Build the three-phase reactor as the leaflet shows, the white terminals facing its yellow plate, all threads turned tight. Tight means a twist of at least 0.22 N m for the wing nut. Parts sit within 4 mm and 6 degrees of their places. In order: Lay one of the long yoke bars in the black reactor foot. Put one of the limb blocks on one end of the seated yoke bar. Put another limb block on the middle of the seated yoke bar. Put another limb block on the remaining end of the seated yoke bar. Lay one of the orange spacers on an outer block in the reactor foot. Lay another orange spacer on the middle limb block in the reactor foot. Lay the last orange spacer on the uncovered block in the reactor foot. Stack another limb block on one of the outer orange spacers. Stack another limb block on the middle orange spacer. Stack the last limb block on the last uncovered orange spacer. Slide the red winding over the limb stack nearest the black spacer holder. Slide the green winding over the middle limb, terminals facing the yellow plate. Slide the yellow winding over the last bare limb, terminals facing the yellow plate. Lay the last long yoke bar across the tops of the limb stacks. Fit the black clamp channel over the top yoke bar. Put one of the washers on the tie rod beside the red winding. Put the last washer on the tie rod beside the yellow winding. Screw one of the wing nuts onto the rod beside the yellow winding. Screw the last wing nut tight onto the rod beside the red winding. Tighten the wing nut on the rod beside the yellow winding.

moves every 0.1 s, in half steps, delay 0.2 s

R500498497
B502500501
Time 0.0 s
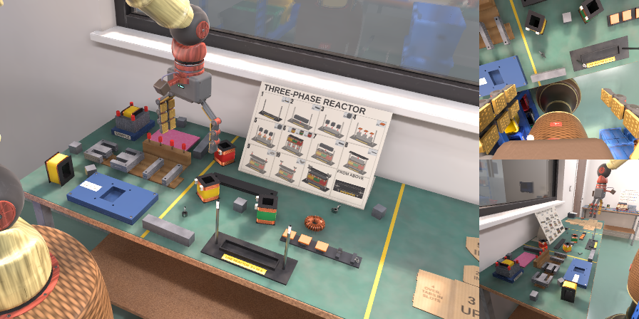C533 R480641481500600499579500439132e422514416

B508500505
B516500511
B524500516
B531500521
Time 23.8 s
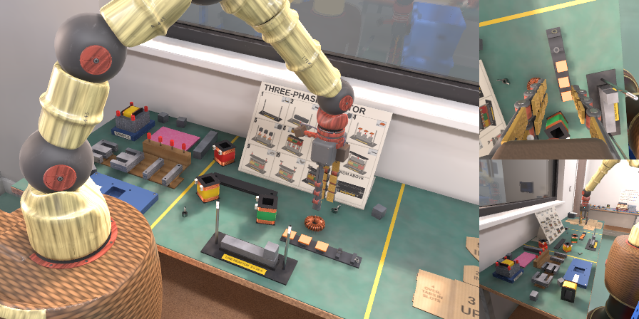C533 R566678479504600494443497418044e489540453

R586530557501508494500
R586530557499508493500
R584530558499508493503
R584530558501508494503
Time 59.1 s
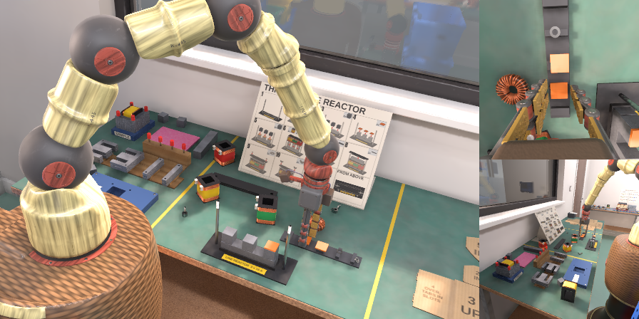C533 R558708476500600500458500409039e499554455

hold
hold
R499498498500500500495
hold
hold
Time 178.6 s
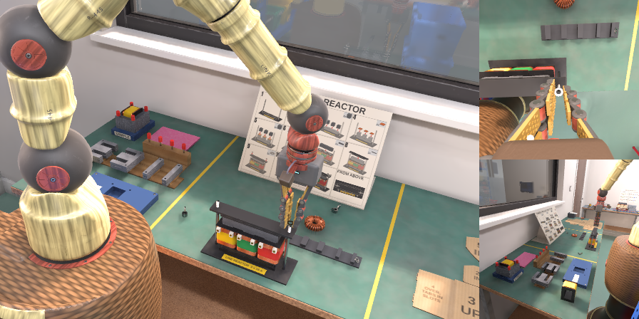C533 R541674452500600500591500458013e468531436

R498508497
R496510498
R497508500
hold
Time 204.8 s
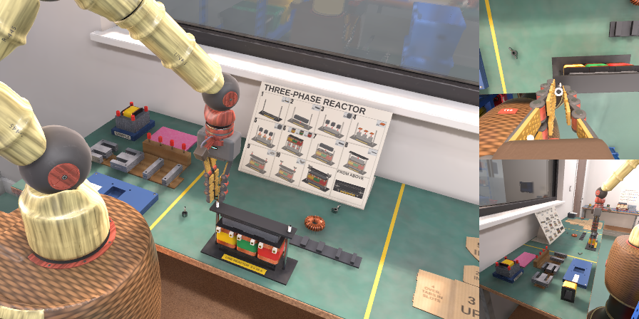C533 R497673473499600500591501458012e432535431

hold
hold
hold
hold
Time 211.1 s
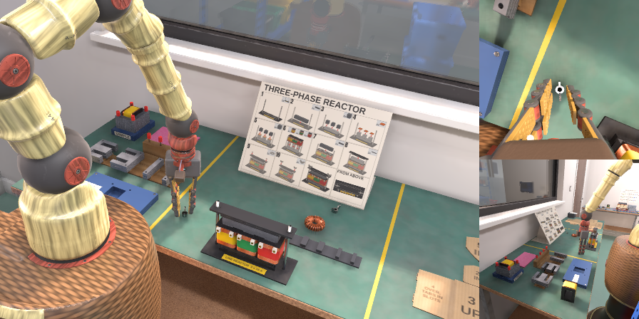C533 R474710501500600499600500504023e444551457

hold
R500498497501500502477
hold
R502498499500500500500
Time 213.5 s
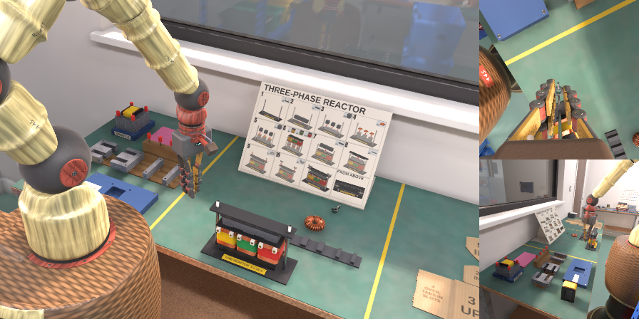C533 R482683492500600501568500573013e435536440

R553438435496404498500
R547462443496410498500
R538486455496422498500
R522510473497450500500
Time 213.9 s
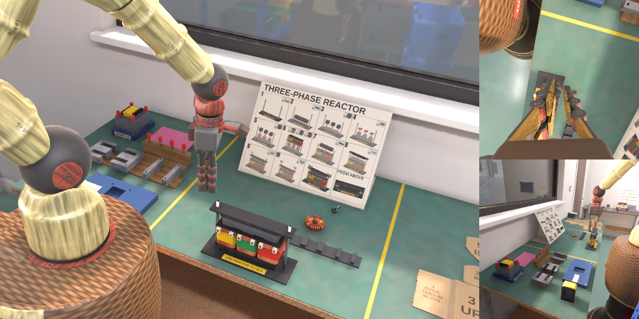C533 R493670479500600501507499600013e431531432

R509520488497478500500
R499516496
R499504498
hold
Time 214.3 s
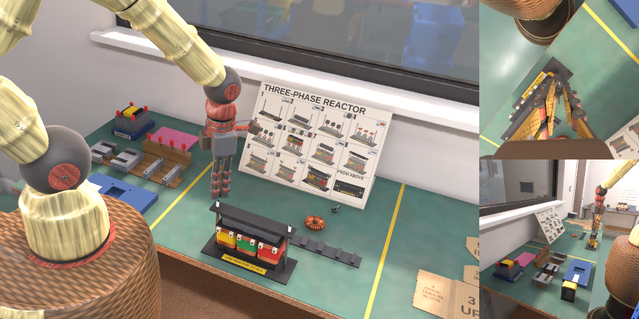C533 R498670473499600499469501595013e433531432

hold
hold
R500506500
R499512498
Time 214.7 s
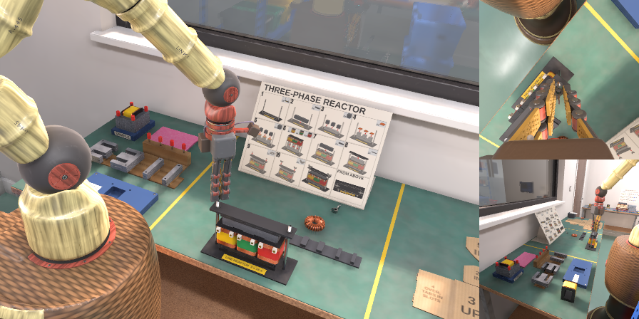C533 R498671473500600499469501595013e433531432

R499514498
R499510498
R499506498
hold
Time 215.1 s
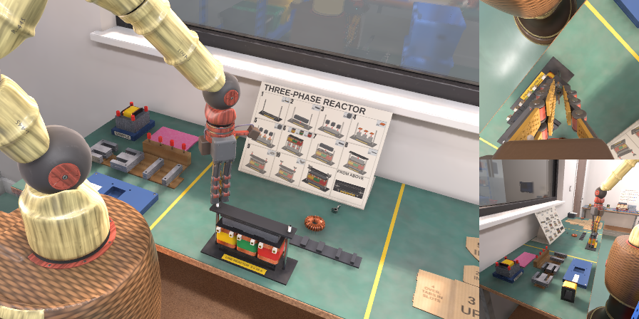C533 R498674473500600499469501595013e434532433

hold
hold
R499502498
R499506498
R499508498
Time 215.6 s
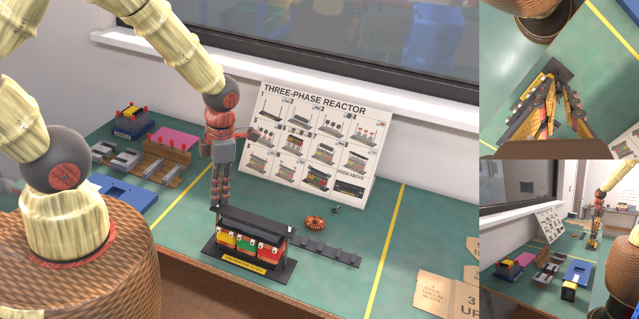C533 R498675473500600499469501595013e435532434

R499506498
hold
hold
R499500498502548499500
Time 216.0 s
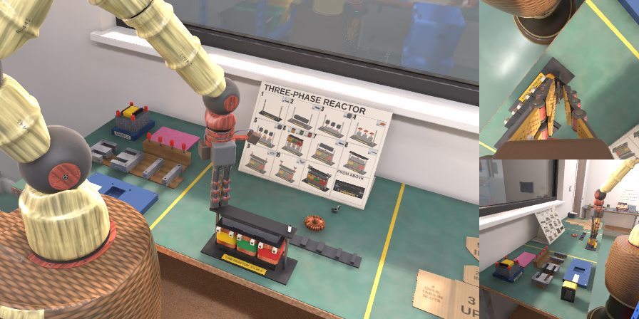C533 R498676473500600499469501595013e436533434

R499500498502598499500
R499500498502622499500
R499500498502624499500
R499500498502624499500
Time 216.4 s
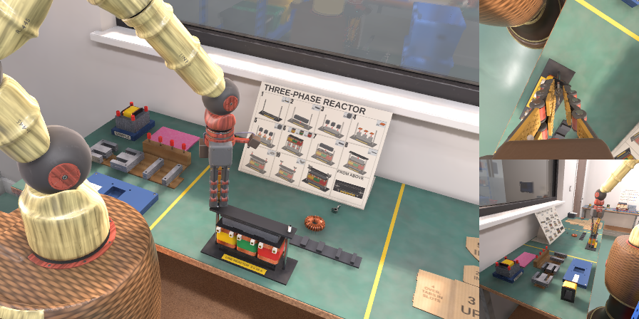C533 R498676473500600499501501600013e436533434

R497500500503624500500
R497500500503626500500
R497500500503626500500
R497500500502624499500
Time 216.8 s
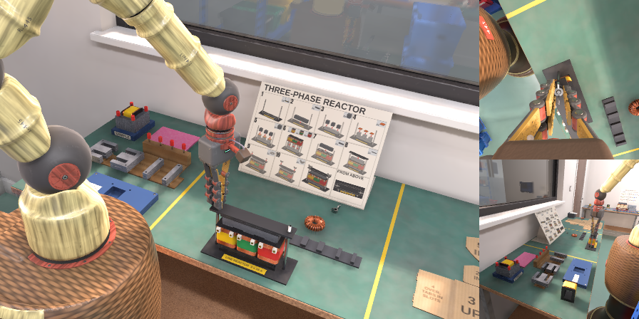C533 R498676473501600499578500563013e437532435

R497500500502624499500
R497500500502624499500
R497500500502624499500
R497500500502624499500
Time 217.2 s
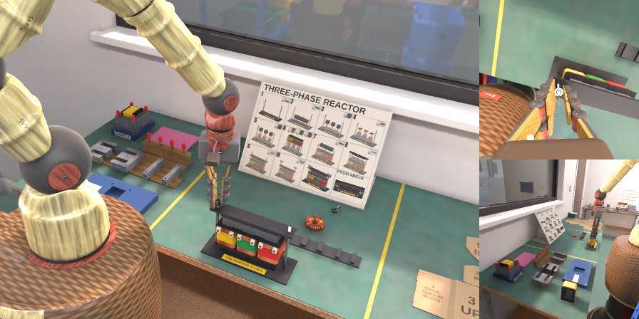C533 R498676473501600499598499479013e437532435

R497500500502626499500
R498500501503626498500
R498500501503624498500
R498500501503624498500
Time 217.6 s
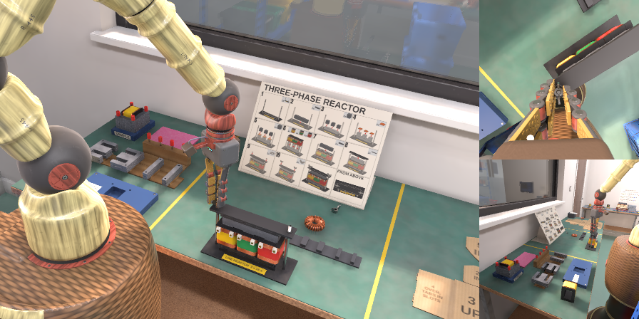C533 R498677473500600498546498411013e438531436

R498500501503624500500
R498500501503624500500
R498500501503624498500
R500500500503626498500
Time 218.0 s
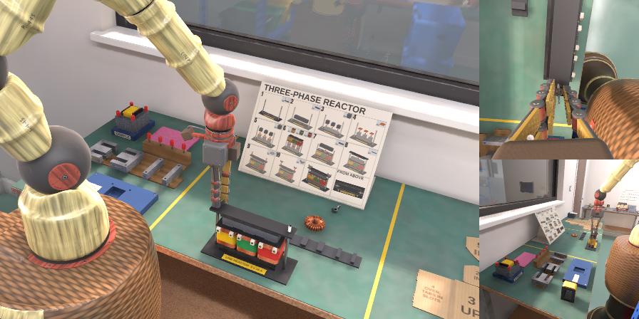C533 R498677473500600498460498408013e438531436

R500500500502626499500
R500500500502624499500
R500500500502624499500
R500500500502624499500
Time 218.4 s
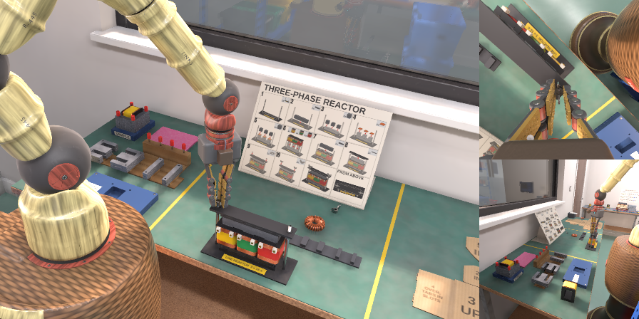C533 R498677473500600498404499474013e439531436

R499500498502616499500
R499500498502576499500
R499500498502532499500
hold
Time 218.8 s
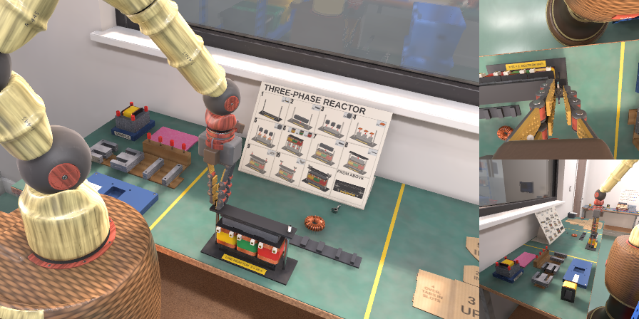C533 R498677473499600499417500556013e439530436

hold
R499500498500506500534
R499500498500502500500
R499500498500460500500
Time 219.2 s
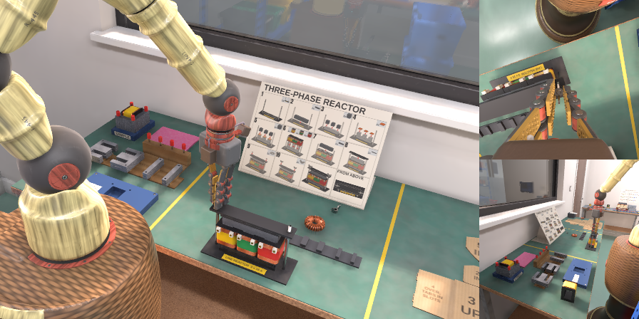C533 R498677473500600499425500567013e439530436

R499500498500410500500
R499500498500384500500
R499496498500378500500
R499496498500378500500
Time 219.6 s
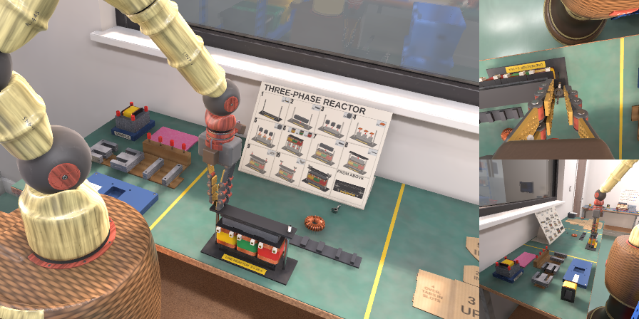C533 R498677473500600499410500543020e439530436

R500496497500378500500
R500498497500378500500
R499498498500378500500e500502500
R499498498498378501500
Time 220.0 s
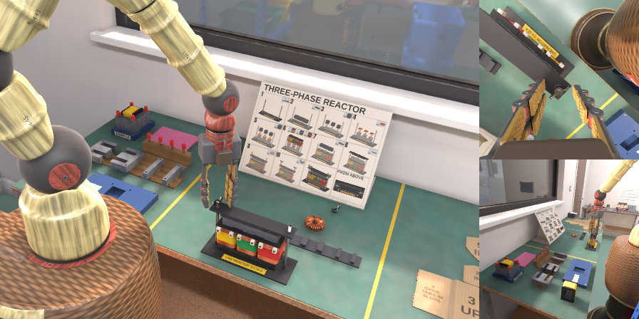C533 R498677473500600499409500458047e439530436

R499496498498378501500
R499496498500378500500
R499498498500378500500
R500498497500378500500
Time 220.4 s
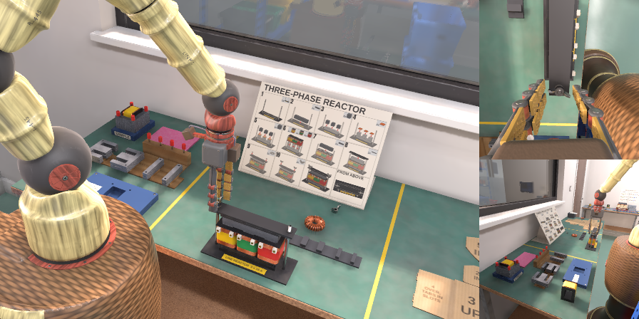C533 R498677473500600499475499403047e439530437

R500498497498378501500
R499498498497378500500
R499498498499378498500
R498498497500378500500
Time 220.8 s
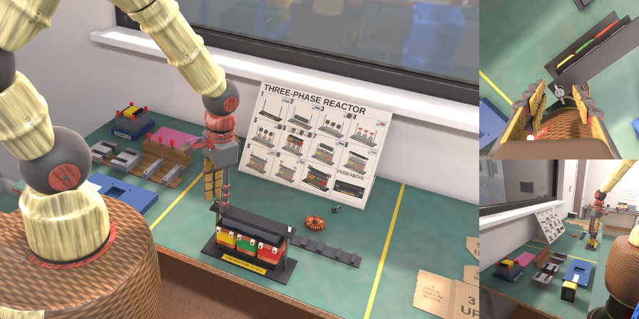C533 R498677473500600499558499419047e440529437

R499496498500380500500
R500496500498378501500
R500496500498378501500
R499498498500378500500
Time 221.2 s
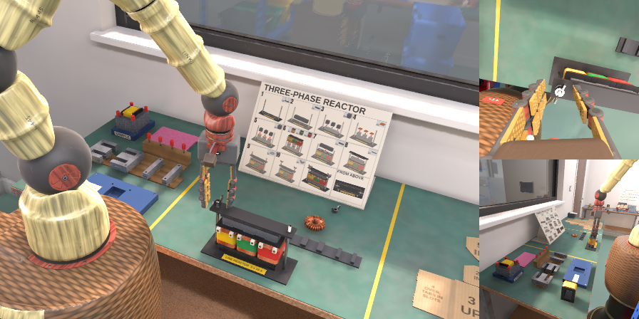C533 R498677473501600499600499493047e440529437

R499498498500378500500
R498498497500378500500
R499498498500378500500
R499498498500378500500
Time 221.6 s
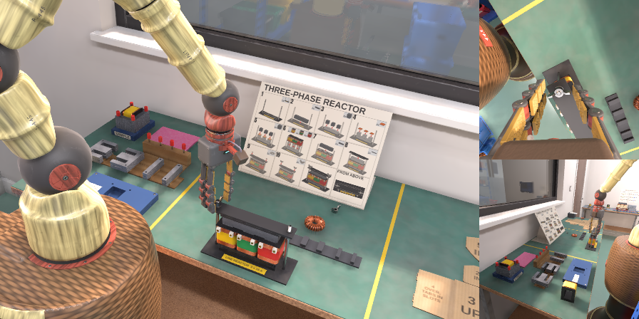C533 R498677473500600499569500573047e440528437

R499498498498386501500
R499498498498428501500
R499496498500472500500
hold
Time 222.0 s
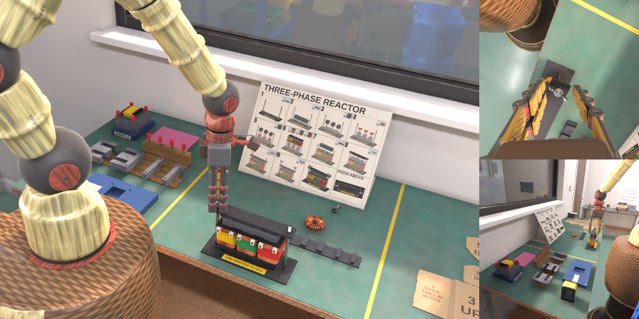C533 R498677473500600499490501599047e441528438

hold
R499496496500496500460
R501496494500490500460
R499496496500486500460
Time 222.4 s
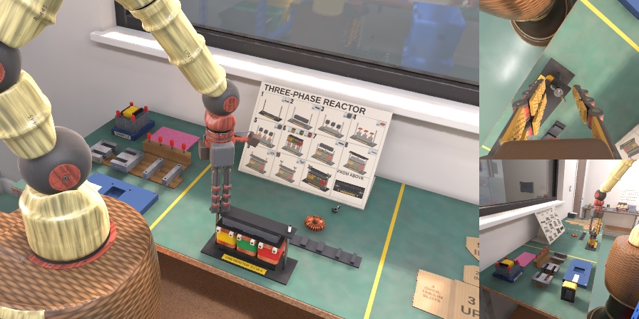C533 R498677473500600499477501597047e441528437

R499496498500488500500
R499498498500506500500
R499498498502532499460
R499498498502570499500
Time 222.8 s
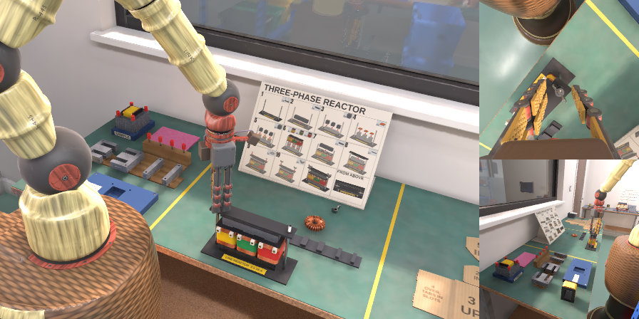C533 R498677473500600499469501595041e441528437

R499496498500602500500
R500496500500618500500
R499496496500620500500
R498496494500620500500
